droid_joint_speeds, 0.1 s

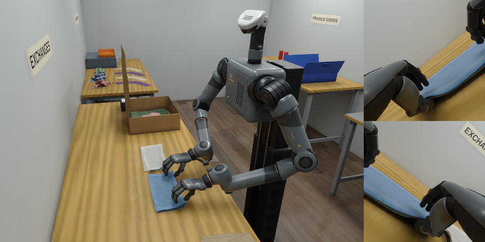R joints 21 30 -86 94 -48 -72 110, 447 2 35, 50 2 -87, 87 1 50, 30, tips 17 23 124, 26 70 125, 6 71 125, -15 70 121. L joints -26 26 -27 101 -77 -20 97, 445 189 33, 50 -1 -87, -87 2 -50, 30, tips 17 -23 123, 26 -70 124, 6 -70 124, -15 -70 121. Torso joints 764. Base. Camera 691 1153 860, -23 -88 -41, -97 25 1

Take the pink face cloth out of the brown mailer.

[-0.03, 0.01, -0.01, 0.05, -0.03, -0.04, -0.01, 0.68, 0.000, 0.000, 0.000, 0.000, 0.000, 0.000, 0.000, 0.000, 0.000, 0.000, 0.000, 0.000, -0.06, 0.02, -0.02, 0.08, 0.13, -0.03, -0.15, 0.68, 0.000, 0.000, 0.000, 0.000, 0.000, 0.000, 0.000, 0.000, 0.000, 0.000, 0.000, 0.000, 0.000, 0.000, 0.000, 0.00]
